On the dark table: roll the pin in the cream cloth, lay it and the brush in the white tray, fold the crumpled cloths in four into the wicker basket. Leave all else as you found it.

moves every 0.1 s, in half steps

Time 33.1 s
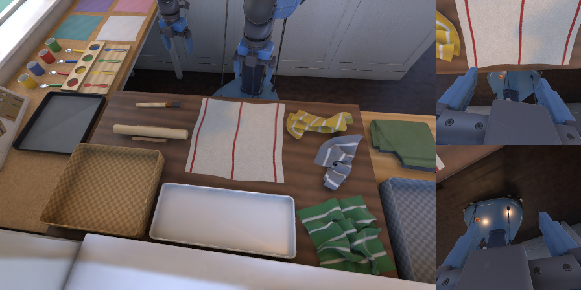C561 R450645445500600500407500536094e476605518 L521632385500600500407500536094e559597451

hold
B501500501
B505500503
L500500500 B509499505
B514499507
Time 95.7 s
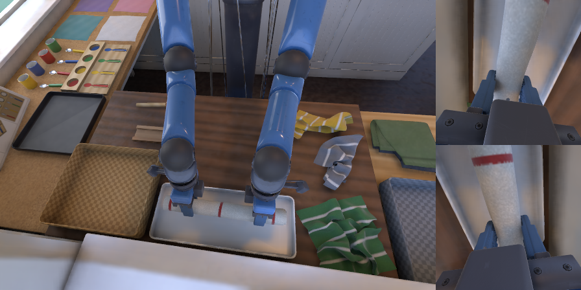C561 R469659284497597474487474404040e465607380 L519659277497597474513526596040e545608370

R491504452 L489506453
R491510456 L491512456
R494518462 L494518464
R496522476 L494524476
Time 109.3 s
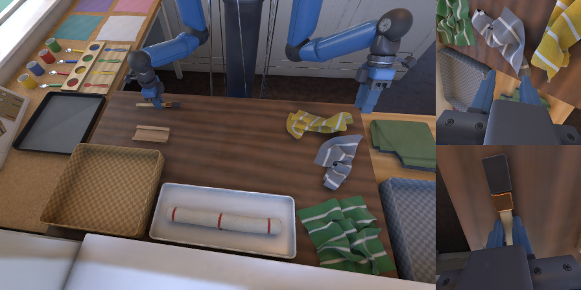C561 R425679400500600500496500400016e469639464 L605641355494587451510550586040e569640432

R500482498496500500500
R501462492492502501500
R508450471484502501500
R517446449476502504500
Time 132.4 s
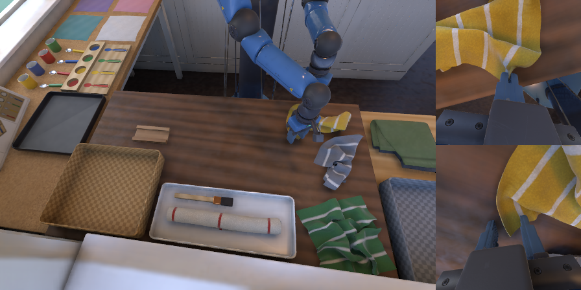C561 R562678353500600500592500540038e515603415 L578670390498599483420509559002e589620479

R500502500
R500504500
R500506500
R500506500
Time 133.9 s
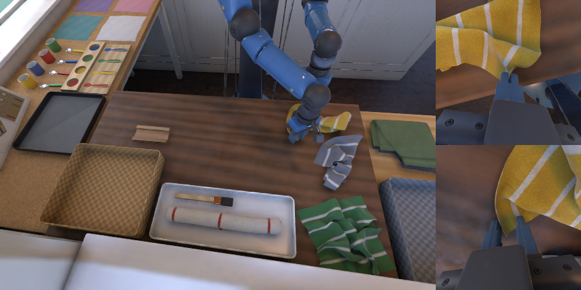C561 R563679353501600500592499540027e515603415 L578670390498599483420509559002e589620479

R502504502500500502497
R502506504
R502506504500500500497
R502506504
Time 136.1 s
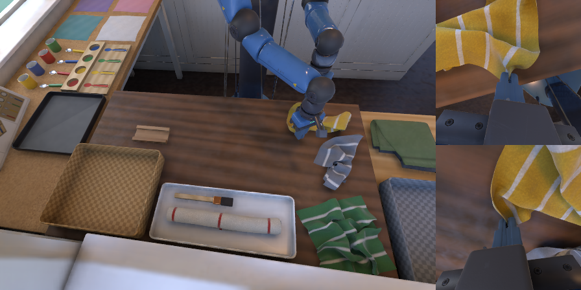C561 R565674353500600495594501534002e514605418 L578668390498599484421508560002e589621478

R479440487484520501500 L498472500502504500500
R475444490486522501500 L496470496500506498500
R469452492488526499500 L493468488498510498500
R463462492490530495500 L493466482494514496500
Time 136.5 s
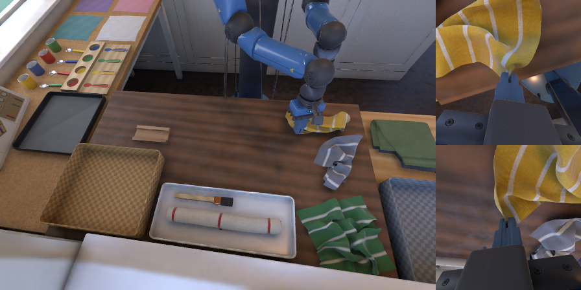C561 R559661351499599484598504517002e510610422 L577661389498599484424509564002e589621475

R458468495490532495500 L493466478490516497500
R458466495490532495500 L491466479490516497500
R460466497492530495500 L489466479490516497500
R460468495491530493500 L491466479490514499500
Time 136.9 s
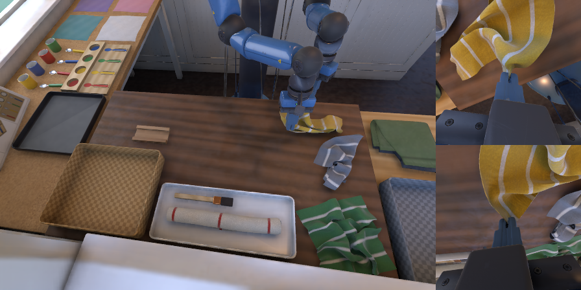C561 R550654350499597477600499493002e505614426 L575654384499597477432516572002e589622472

R458466495489532493500 L491468479490514499500
R460466495490532495500 L491466479490516497500
R460466495490530495500 L491466479490516497500
R458466495490530495500 L489466479490516497500
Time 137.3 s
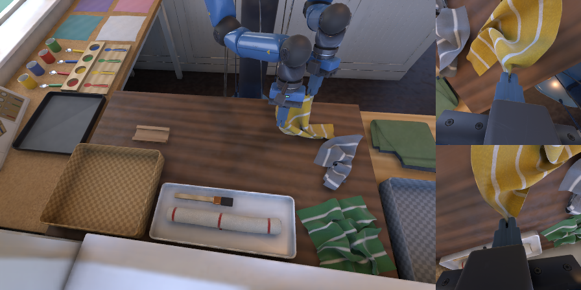C561 R541646349498595470595493470002e500616429 L573646379497595470441523578002e589623468

R458468497491532493500 L486466477490516497500
R458468497491532493500 L484468473492516497500
R458466497491530491500 L480468469492516495500
R458468497491528489500 L476468468491516493500
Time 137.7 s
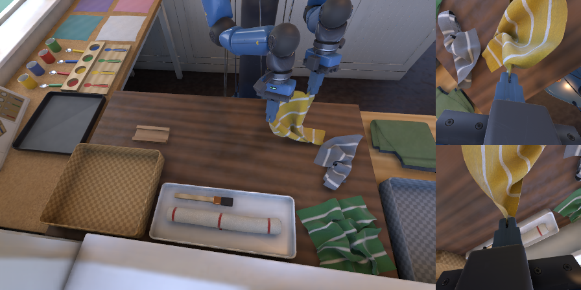C561 R532639348496593464585484449002e497618431 L570639373496593464452530583002e589624462

R456468497491530487500 L474466468491518493500
R456468499491530487500 L476466468491518493500
R456468499493530488500 L476468468491518493500
R456468497493528488500 L476468468492516495500
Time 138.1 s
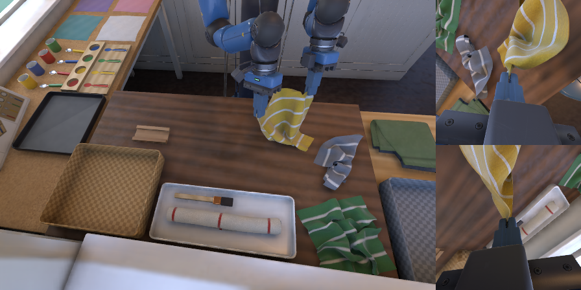C561 R522632348497591459569473433002e493619433 L564632366496591459465538586002e586625452

R456468497491528489500 L476468468492516495500
R456468497491530489500 L476468468491518493500
R456468499491530487500 L474468468491518493500
R456468499491530487500 L474466468493516492500
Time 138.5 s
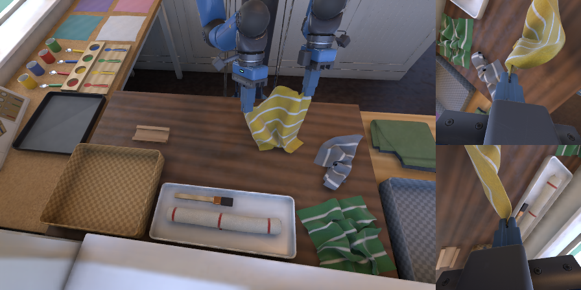C561 R512625347496589454550462422002e490620434 L559625359495588454479544587002e583625442

R456466499491530489500 L474466468491516493500
R458464499491528489500 L472466468490516495500
R458462503489528487500 L470462472490514495500
R458458507487526485500 L468458474488514493500
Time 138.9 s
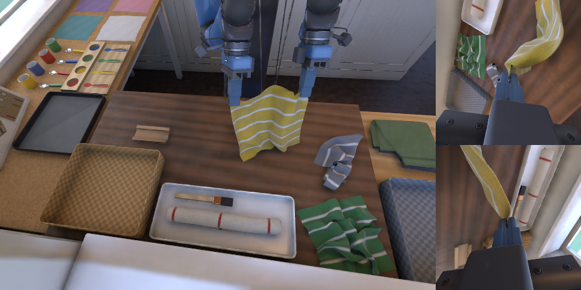C561 R503617347494586449527452417002e488620434 L553617352494586449491551586002e579624433

R458456509485526483500 L466456476486512493500
R458456509485526483500 L464456476486512493500
R458458509487526485500 L464456476486512493500
R460460509487524485500 L466458476488512493500
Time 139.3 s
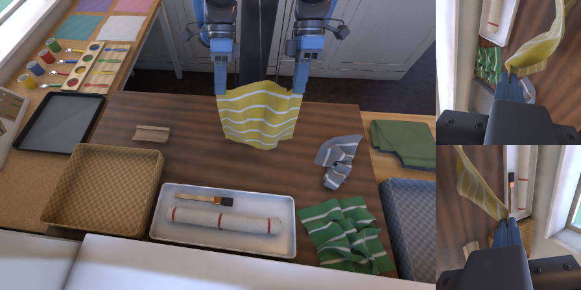C561 R493607349494580441504441419002e485621434 L545607347494580440502560580002e573622426

R468466506489520489500 L473466482490510495500
R478476505491514493500 L481476487492508497500
R488486503496508496500 L489486493
hold
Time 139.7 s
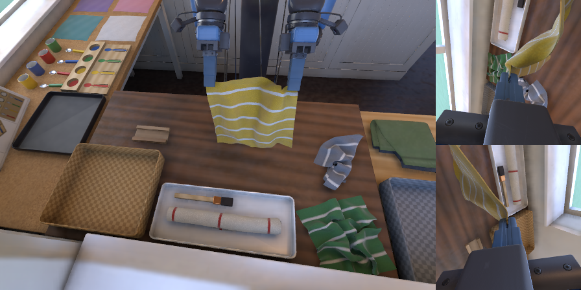C561 R488602350492577436491436424002e484621434 L540602343492577436509564576002e570620423

hold
hold
hold
hold
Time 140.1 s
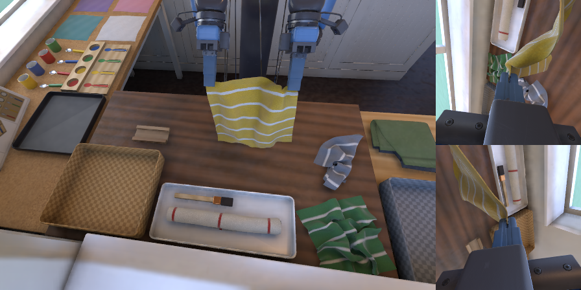C561 R488602350492577437491436424002e484621434 L540602343492577436509564576002e570620422

hold
hold
hold
hold
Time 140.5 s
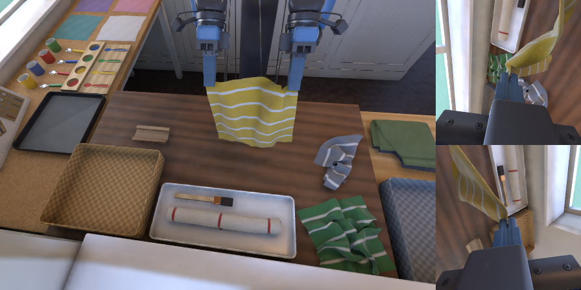C561 R488602350492577437491436424002e484621434 L540602343492577436509564576002e570620422

hold
hold
hold
hold
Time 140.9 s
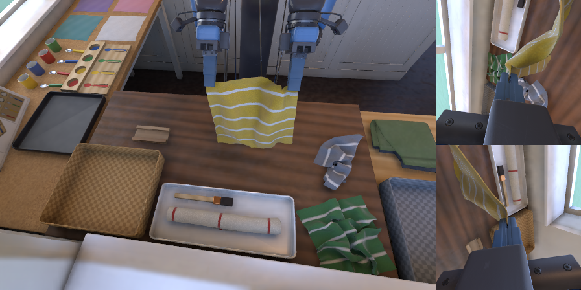C561 R488602350492577437491436424002e484621434 L540602343492577436509564576002e570620423

hold
hold
hold
hold
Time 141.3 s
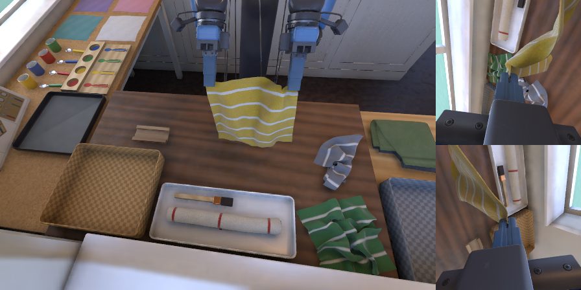C561 R488602350492577437491436424002e484621434 L540602343492577436509564576002e570620423

hold
hold
hold
hold
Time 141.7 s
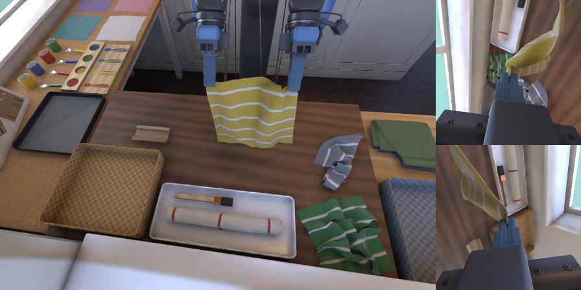C561 R488602350492577437491436424002e484621434 L540602343492577436509564576002e570620423

hold
hold
hold
hold
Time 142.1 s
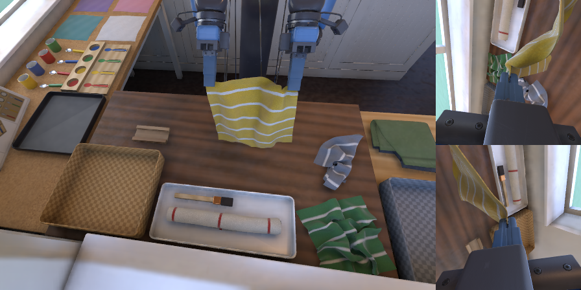C561 R488602350492577437491436424002e484621434 L540602343492577436509564576002e570620423

hold
hold
hold
hold
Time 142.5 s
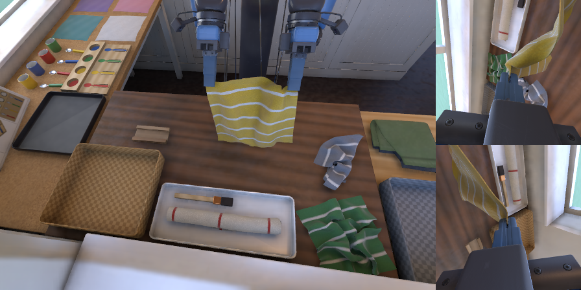C561 R488602350492577437491436424002e484621434 L540602343492577436509564576002e570620423

R496500502 L504500504
R492502507498500500500 L508502505
R489504511 L515504509498500500500
R485504513496500498500 L517504511
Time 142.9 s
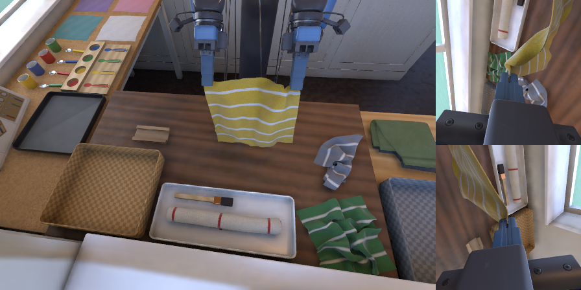C561 R486603351492576436491435424002e483621436 L543603345492576436509565576002e571621424

R487502511 L515502509498500498500
R491502509 L511502507
hold
R498500500
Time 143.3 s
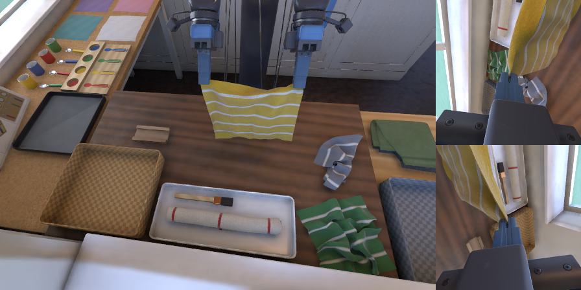C561 R484603353493576435491434425002e482622439 L544603346493576435509565575002e573622426

hold
hold
hold
hold
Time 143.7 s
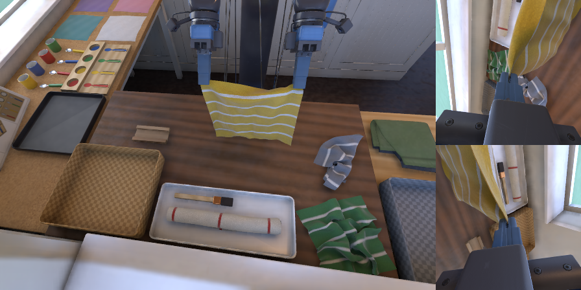C561 R484603353493576435491435425002e482622439 L544603346493576435509565575002e573622426

hold
hold
hold
hold
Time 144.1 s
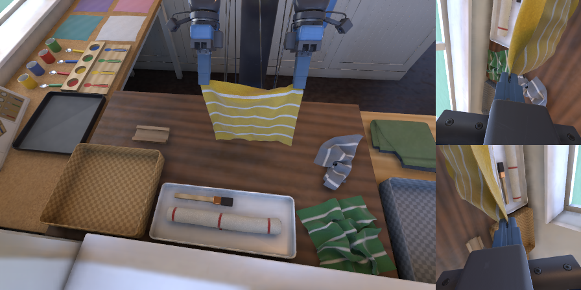C561 R484603353493576435491435425002e482622439 L544603346493576435509565575002e573622426

hold
hold
hold
hold
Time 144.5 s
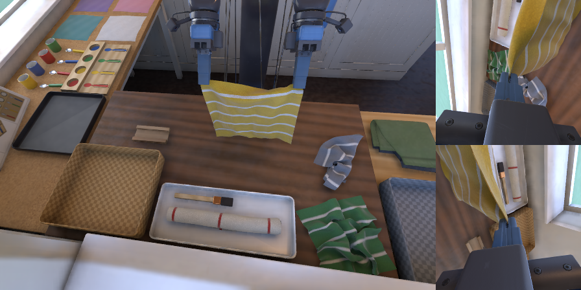C561 R484603353493576435491434425002e482622439 L544603346493576435509565575002e573622426

hold
hold
hold
hold
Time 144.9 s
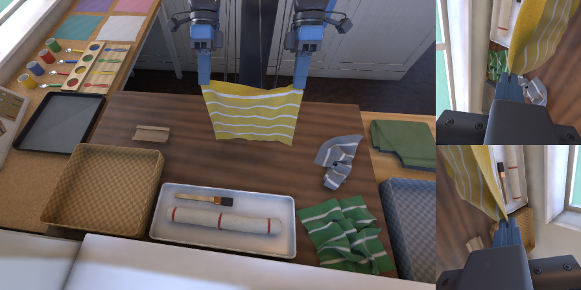C561 R484603353493576435491435425002e482622439 L544603346493576435509565575002e573622426

hold
hold
hold
hold
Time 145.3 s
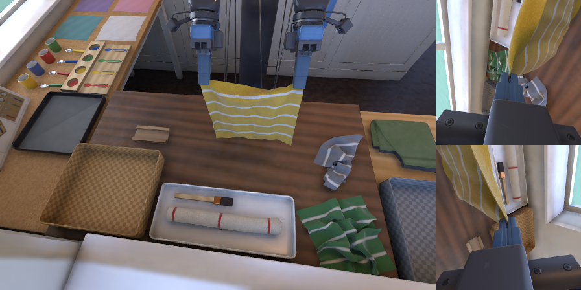C561 R484603353493576435491435425002e482622439 L544603346493576435509565575002e573622426

hold
hold
hold
R501504508498500500500 L500504506498500500500
R501510514496500500500 L503508514496500500500
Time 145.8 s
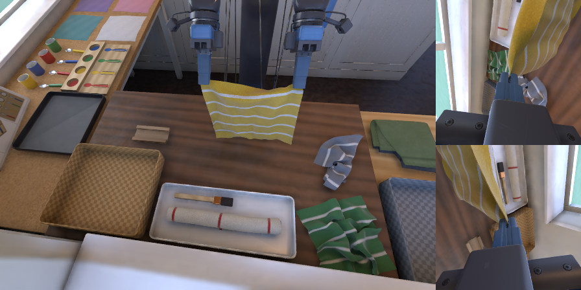C561 R484603353493575435491434425002e482623440 L544604346493576435509565575002e573622427

R502514524496500500500 L506514524494500502500
R502518530496500500500 L506518530494500502500
R502520532494500502500 L506520532494500500500
R502522532494500502500 L506522532496500500500
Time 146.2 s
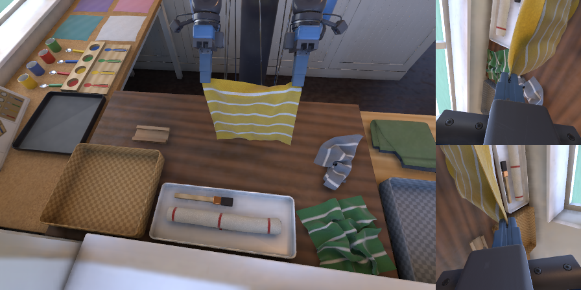C561 R485607359492573432492432428002e480625451 L546607352492573432508569572002e578624437

R500526528498500500500 L504526528
R501530520502500500500 L501530520502500500500
R500530502504500500500 L500530500504500500500
R497526482506500500500 L499526480506500500500
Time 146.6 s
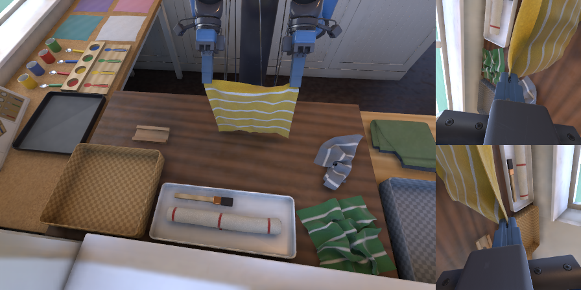C561 R485614363492573432492432427002e479625460 L546613356492573432508568573002e583625444

R496524470506500498500 L496524470506500500500
R496524466506500498500 L496524468506500500500
R496524468504500500500 L496524470
R496524472504500500500 L496522470504502500500
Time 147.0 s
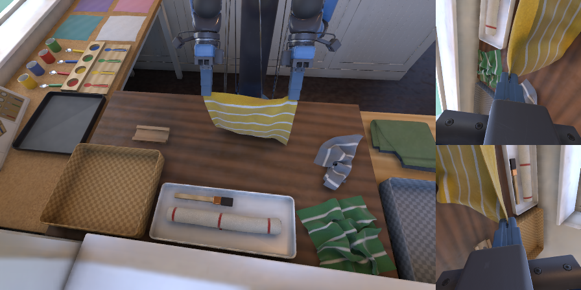C561 R484619356493576435491435425002e479625455 L545619349492576435508565576002e581625441

R498524474504500500500 L496524472504502498500
R498522472504500500500 L498524472504500500500
R496524470504500500500 L496524472504500500500
R496524470504502500500 L496524470504500500500
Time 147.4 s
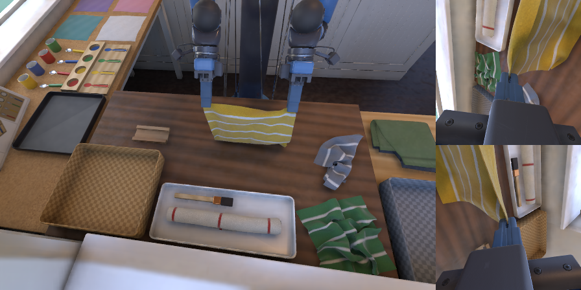C561 R483625350493578438491438422002e480625451 L545624343492578438509562578002e579625437

R496524470504502500500 L496524470504500500500
R496524472504500500500 L496524472504500500500
R496524472504500500500 L498524472504500500500
R496524472504500500500 L498524472504500500500
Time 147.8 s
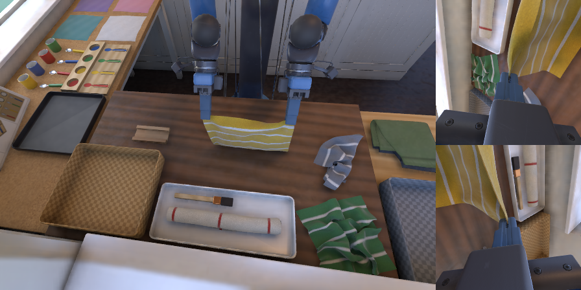C561 R482630343493580441491440420002e480624446 L544630336492580441509560580002e578624433

R496524470504500498500 L496524470504500500500
R496524470504500498500 L496524470504500498500
R498524472504500500500 L496522472504500498500
R498524472504500500500 L496524472504500500500
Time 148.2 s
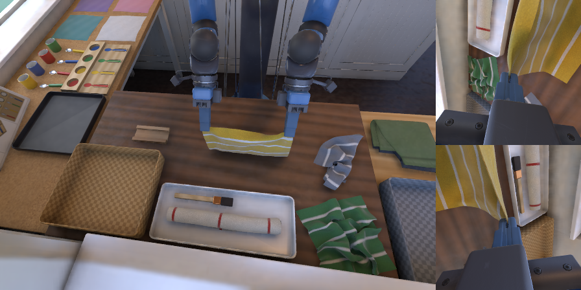C561 R482636337493582443490443418002e480623441 L543636330493582444510557582002e576623428

R496524472504500500500 L498524470
R496522470504500500500 L498522470504500500500
R496524470504500500500 L496522472504500500500
R496524470504500500500 L496524472504500500500
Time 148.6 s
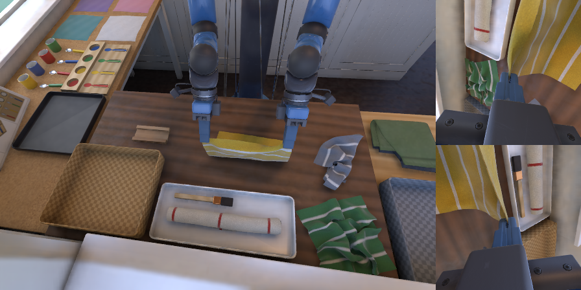C561 R481641330493584446490446417002e480622436 L542641323493584446509554583002e575621423

R496524472504500500500 L496524470504500500500
R498522472504500500500 L496522470504500500500
R498524472504500500500 L496524472504500500500
R496522470504500500500 L496524472504500500500
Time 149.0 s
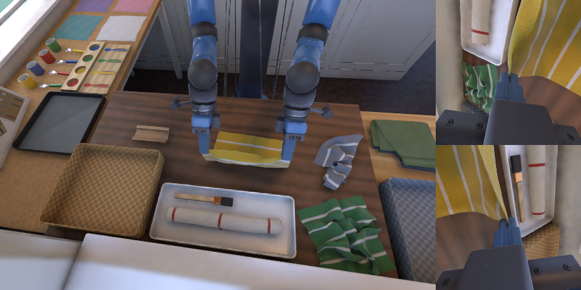C561 R480647324494586449490448415002e480620430 L541647316494586449509552585002e573619418

R496524472 L496524472
R496524474 L496524474
R497520478 L499520478
R499512484 L499514486
